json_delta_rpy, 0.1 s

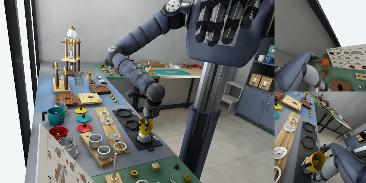R 247 -210 107, 0 0 -100, -91 -42 0, 78, tips 15 0 124, 24 93 126, 6 94 126, -10 40 66, -21 39 60. L 630 39 536, 0 0 -100, -100 0 0, 96, tips 15 12 123, 21 -106 124, 4 -106 125, -13 -107 122, -28 -104 102. Base. Camera 949 86 538, -83 -43 -35, -50 86 11

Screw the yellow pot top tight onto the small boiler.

{"right": {"grip": 0.79, "thumb": {"thumb_x": 0.0, "thumb_y": 4.2, "thumb_z": 0.0}, "index": {"index_x": 0.0, "index_y": -2.9, "index_z": 0.0}, "middle": {"middle_x": 0.5, "middle_y": -4.1, "middle_z": 0.1}}}
